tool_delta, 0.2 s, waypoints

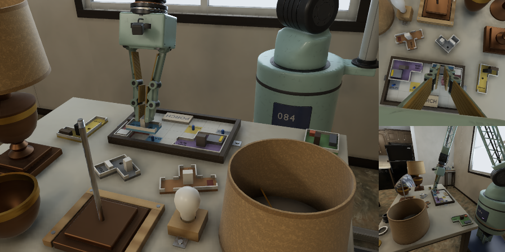R -127 402 778, -10 95 -30, -94 1 34, 13. Camera 492, -2 50 87, 100 3 0

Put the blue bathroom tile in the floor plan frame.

R495500511499500500488
